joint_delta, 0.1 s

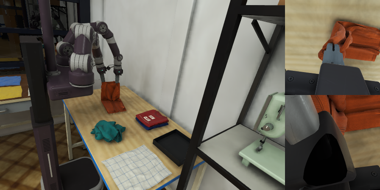R joints -60 31 60 38 -16 47 77, 345 212 201, 21 -3 -98, -12 -99 1, 3. L joints 2 35 33 84 0 28 -12, 474 203 179, 1 0 -100, -18 -98 0, 2. Torso joints 845. Base. Camera -178 -1069 711, 55 73 -41, 82 -56 11

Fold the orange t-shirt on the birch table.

R508480528520497474500497 L481508508500503481516498 B500500500
